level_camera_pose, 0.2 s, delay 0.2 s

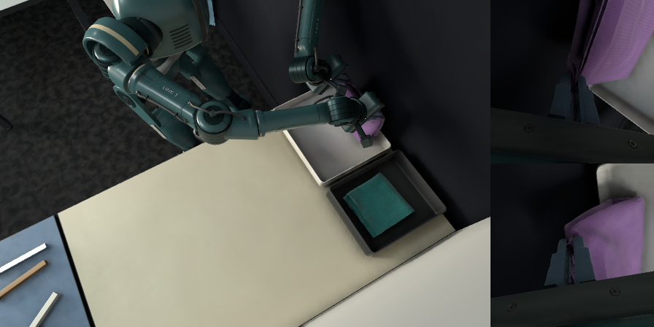R 348 881 532, 67 66 35, -58 75 -31, 6. L 271 880 658, 67 65 36, -58 76 -31, 6. Base. Camera 1807, -2 92 40, 100 2 0
R587720383567566535442575469006 L568720414567565536442576469006 B500500500

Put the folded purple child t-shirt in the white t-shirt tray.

R581724380566567534441574468004 L562724411566567535441575469006
